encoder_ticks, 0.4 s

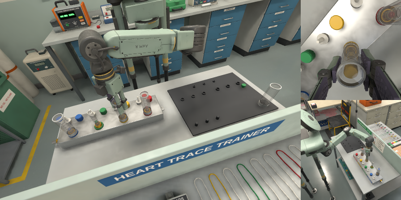R joints -21 103 75 99 74 102 145, 648 -247 134, 0 0 -100, 72 69 0, 34. Torso joints 604. Base. Camera 1040 -175 521, -69 11 -71, 26 96 -11
1805,3225,2902,3177,2887,3209,3695,34,604,0,0,2048

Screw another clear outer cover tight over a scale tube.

1804,3225,2902,3178,2888,3210,3702,48,604,0,0,2048
